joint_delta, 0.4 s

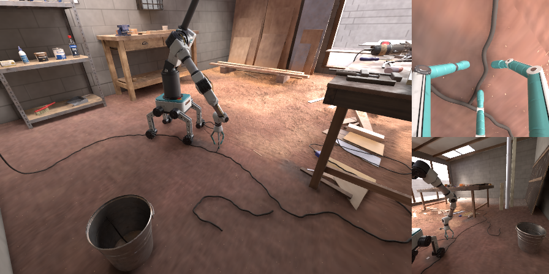R joints 77 21 -118 55 -115 33 -114, 492 -141 24, 0 0 -100, 99 -14 0, 63, tips 0 -31 199, 27 16 199, -45 26 202. Torso joints 17. Base. Camera 871 -1581 1009, -28 81 -52, 95 31 -3

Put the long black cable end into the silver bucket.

R520537490519523494409489t500500500i500500500m517490497 B500500500
